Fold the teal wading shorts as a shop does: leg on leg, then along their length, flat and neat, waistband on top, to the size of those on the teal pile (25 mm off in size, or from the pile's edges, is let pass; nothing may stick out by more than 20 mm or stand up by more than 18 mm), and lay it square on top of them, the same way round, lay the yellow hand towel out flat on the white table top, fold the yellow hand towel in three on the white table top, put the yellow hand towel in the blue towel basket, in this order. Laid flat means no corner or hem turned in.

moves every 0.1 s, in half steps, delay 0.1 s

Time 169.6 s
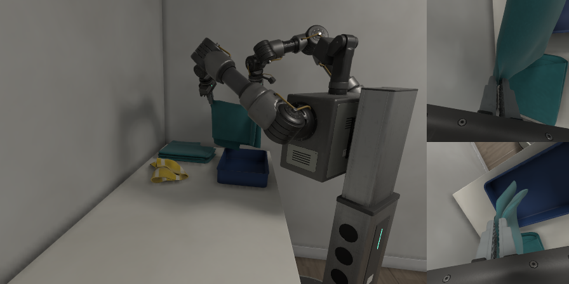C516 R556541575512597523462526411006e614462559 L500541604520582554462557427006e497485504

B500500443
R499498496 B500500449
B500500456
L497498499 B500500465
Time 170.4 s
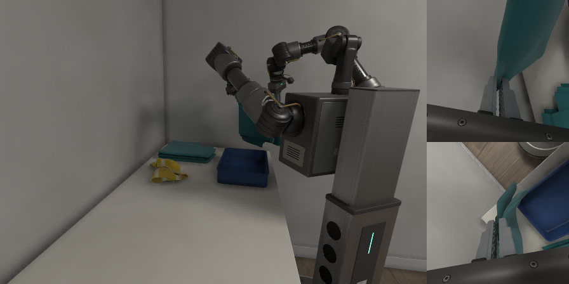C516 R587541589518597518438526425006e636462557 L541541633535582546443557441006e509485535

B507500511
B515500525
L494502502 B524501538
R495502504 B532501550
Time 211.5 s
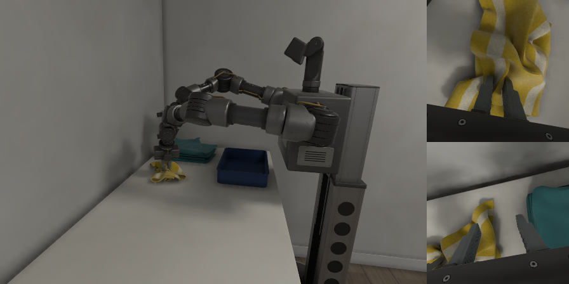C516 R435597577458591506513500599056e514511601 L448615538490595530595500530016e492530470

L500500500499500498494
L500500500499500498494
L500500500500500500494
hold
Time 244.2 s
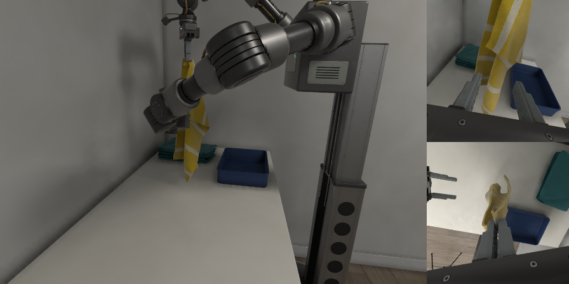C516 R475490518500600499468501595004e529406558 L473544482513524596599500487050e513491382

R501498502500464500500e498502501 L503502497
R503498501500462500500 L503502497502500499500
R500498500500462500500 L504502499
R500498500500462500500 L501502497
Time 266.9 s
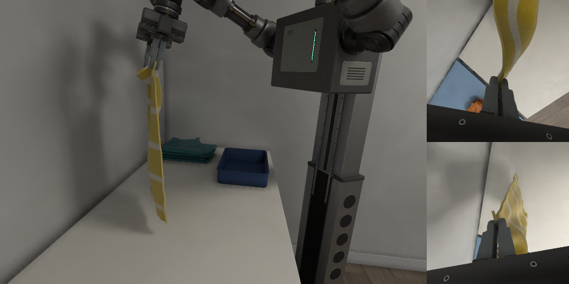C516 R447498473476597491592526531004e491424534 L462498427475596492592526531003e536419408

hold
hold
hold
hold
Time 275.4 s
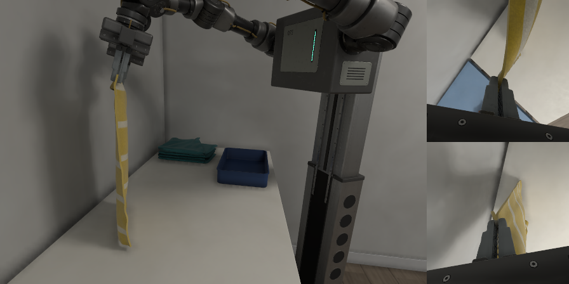C516 R424512465472596490590529531004e493445512 L442506413472596490590529531003e525436418

hold
hold
hold
hold
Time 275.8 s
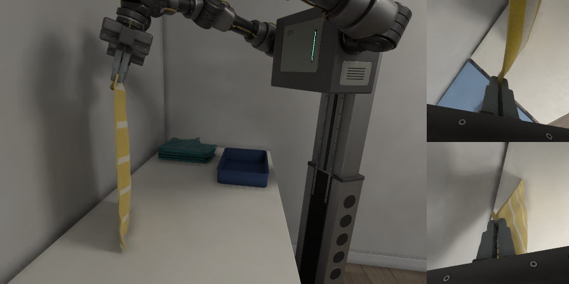C516 R424512465472596490590529531004e493445512 L442506413472596490590529531003e525436418

hold
hold
hold
hold
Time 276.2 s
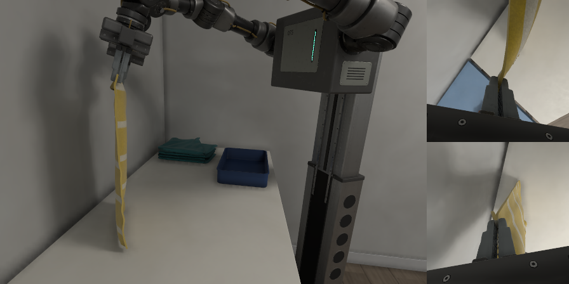C516 R424512465472596490590530531004e493445512 L442506413472596490590529531003e525436418

hold
hold
hold
hold
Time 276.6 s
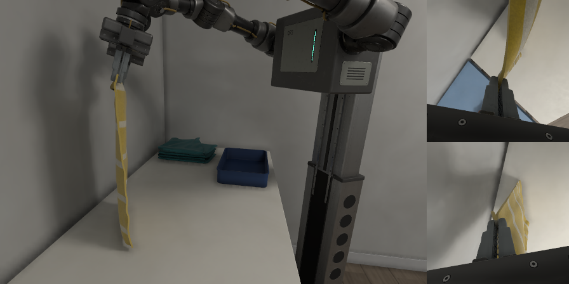C516 R424512465472596490590530531004e493445512 L442506413472596490590529531003e525436418

hold
hold
hold
hold
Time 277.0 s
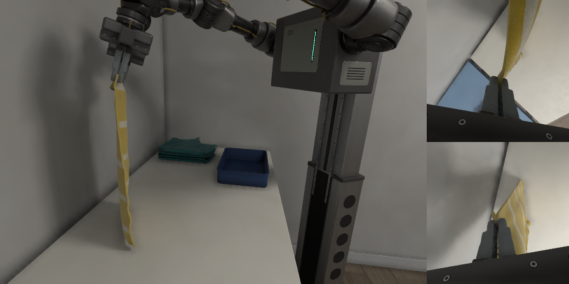C516 R424512465472596490590530531004e493445512 L442506413472596490590529531003e525436418

hold
hold
hold
hold
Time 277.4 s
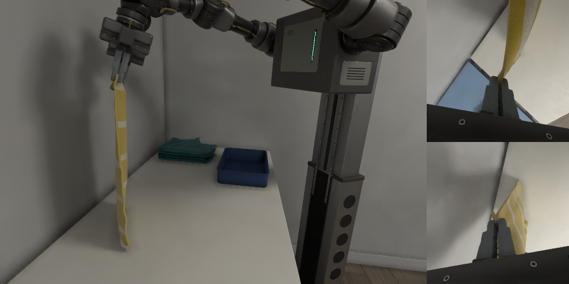C516 R424512465472596490590529531004e493445512 L442506413472596490590529531003e525436418

hold
hold
hold
R505502502 L507500502
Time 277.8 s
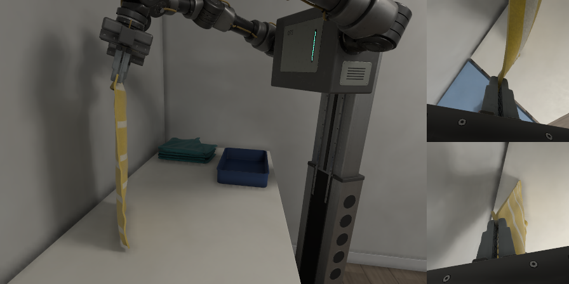C516 R424512465472596490590529531004e493445512 L442506413472596490590529531003e525436418

R512504504 L515502505
R522506509 L524506507
R531506510 L531508510
R536508513 L539510514
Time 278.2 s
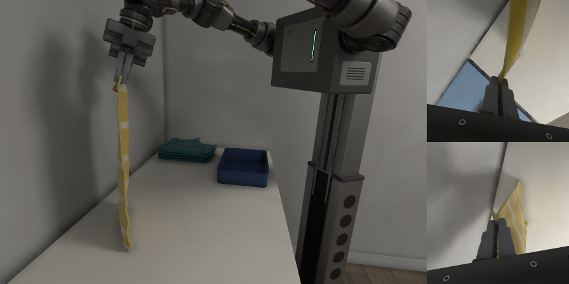C516 R426513466472596490590530531004e492443516 L444507414472596490590529531003e526435415

R541512513 L542510517
R543512514 L544512516
R543512514 L545512514
R543512514 L545514514
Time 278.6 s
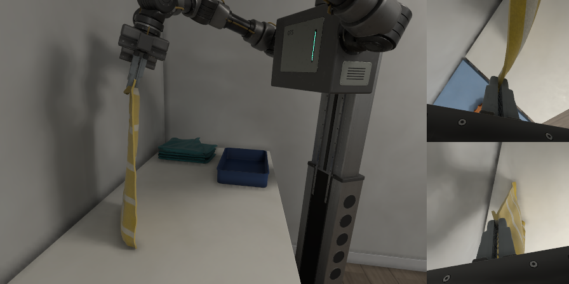C516 R434515469472595490590530531004e488439526 L452509417472595490590530531003e530431406

R543516514 L545516514
R541518513e492494526 L543518514
R539522514 L541522515
R534526513 L539526514
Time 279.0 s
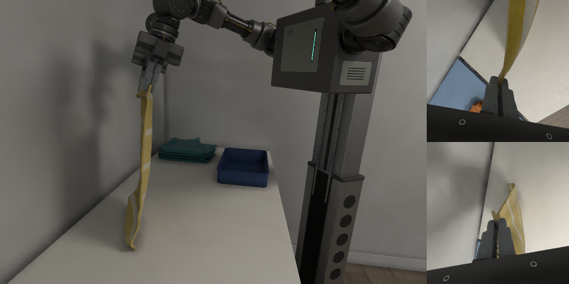C516 R442518471472595490590530531004e485438533 L461512419472595490590530531003e534430400

R534530511500500500500 L536532513501500502500
R531532510 L534532511
R531532510499500503500 L534534511
R531534510 L534534511501500502500
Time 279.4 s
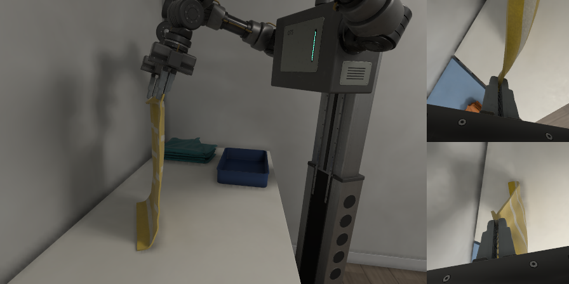C516 R449524474472595490590530531004e484440536 L468518422471595490590531531003e535432395

R531534510 L534534511
R529534511 L532534512499500503500
R529534509499500503500 L532534512
R529534509 L531536510
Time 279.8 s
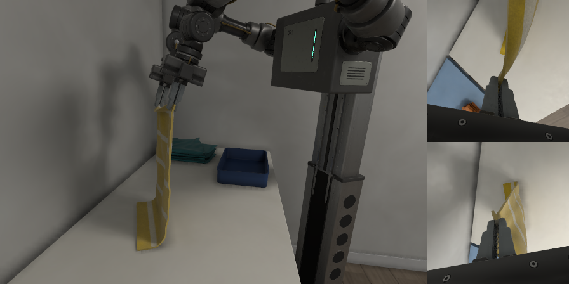C516 R455531476471595490590531531004e482443539 L475525424470595490590532531003e536435392

R529534509 L531538510499500503500
R527534510501498502500e496516501 L529538511
R527536512e497514499 L529536511
R525532510499500503500 L527532510
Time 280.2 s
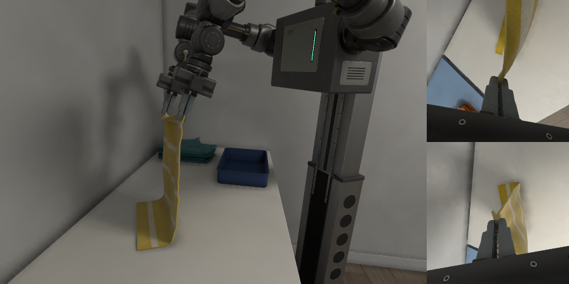C516 R460538477469595489590532531004e481447540 L480532426469594489589533530003e535439391

R522528507499500503500 L524528507499500503500
R517520505 L519524506
R512516504 L514518504
R508508504 L507508502
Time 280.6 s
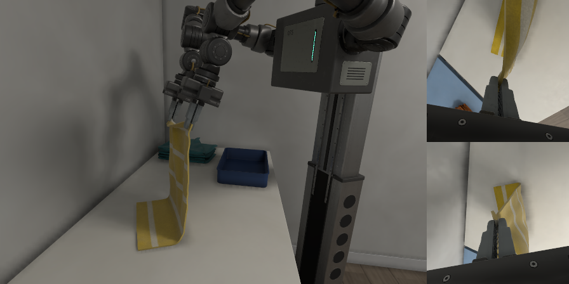C516 R464543479468594489589534531004e480450540 L485538428468594489589534530003e534442390

L503502501
hold
hold
hold
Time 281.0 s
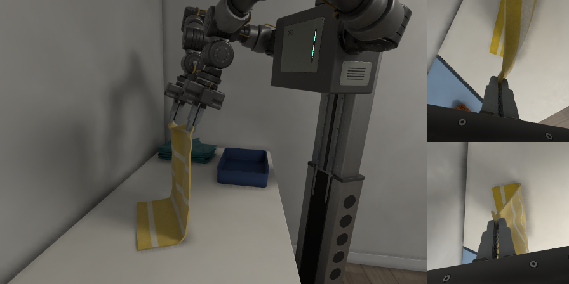C516 R465544479468594489589534531004e480450540 L486540428468594489589534530003e534443390

hold
hold
hold
R500500500
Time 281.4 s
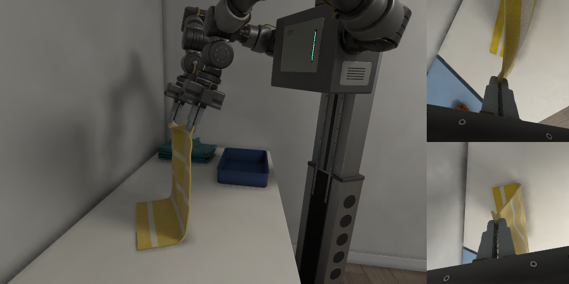C516 R465544479468594489589534531004e480450540 L486539428468594489589534530003e534443390

hold
hold
R504502501 L504502501
R510508503 L510508503
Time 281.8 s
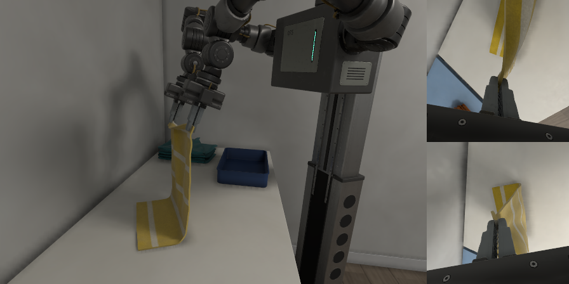C516 R465544479468594489589534531004e480450540 L486539428468594489589534530003e534443390

R519514506499500503500 L519514506
R527520510 L529520509501500502500
R534526511 L536526511
R539530514 L541532513499500503500
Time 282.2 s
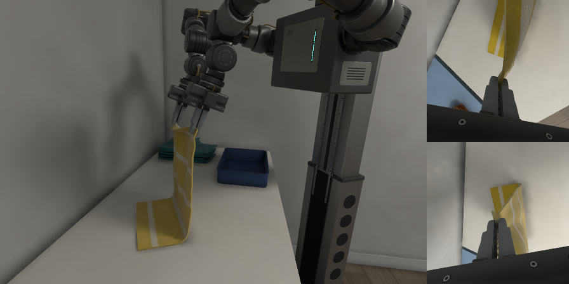C516 R467546480467594489589535530004e480452540 L488541429468594489589534530003e534444390

R541534513501500502500 L541534515
R541534513 L543536514
R541534513 L543536513
R541534513e502518487 L543536513
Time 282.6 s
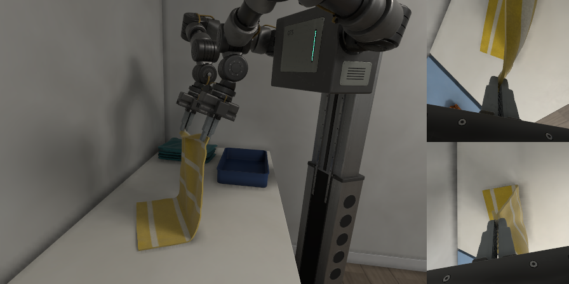C516 R476553483466594489589535530004e480457539 L497549432466593489589536530003e532449391

R543536513499500503500 L543538514501500502500
R541536513 L541536515499500503500
R539536514 L541536513e483524525
R539536514 L541536513
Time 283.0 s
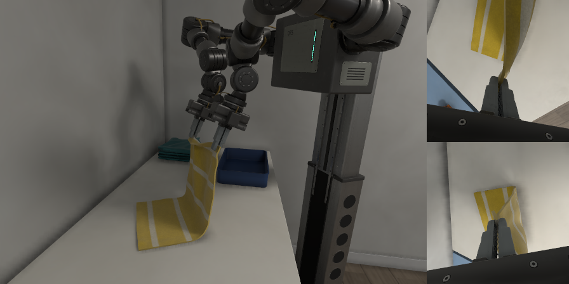C516 R484560485466593488588536530004e480461536 L505556434466593489588536530003e530455393

R541536513499498503500 L541538513501500502500
R539536514 L541540513
R539538514 L541540513499500503500
R538538512501500502500 L540538511
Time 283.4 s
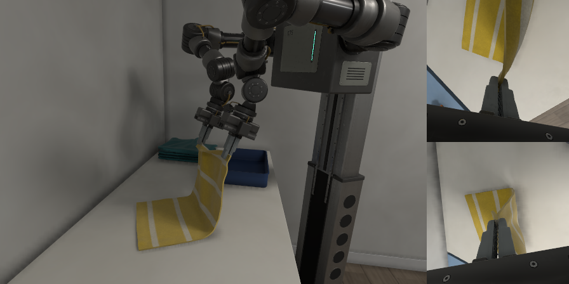C516 R491567488465593488588537530004e481468532 L512562437465593488588537530003e527461398

R538538512 L539538514
R539538514 L538540512
R538538512499500503500 L538540512499500503500
R536538513 L538540512
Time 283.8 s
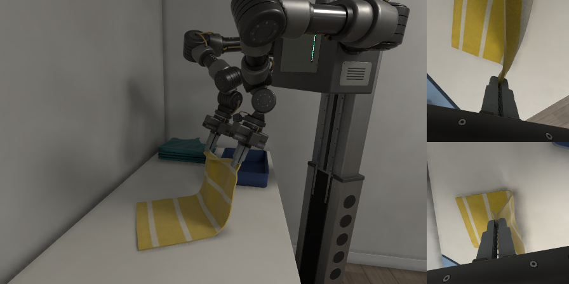C516 R499575491464593488587538530004e483476528 L521571439464593488588538530003e524470404

R538538512e518538472 L538540512
R536538513501500502500e518538472 L538542512
R536540511e520542474 L538542512499500503500
R536540513499500503500e521546476 L536542513
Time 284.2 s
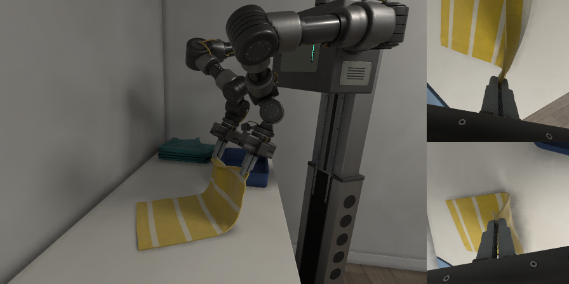C516 R506583493463592487587539530004e486484523 L528579442463592487587539529003e523479411

R536540513 L536542511499500503500
R534540513 L536542511
R534542511501500502500 L536544511499500503500
R533540510 L534544511
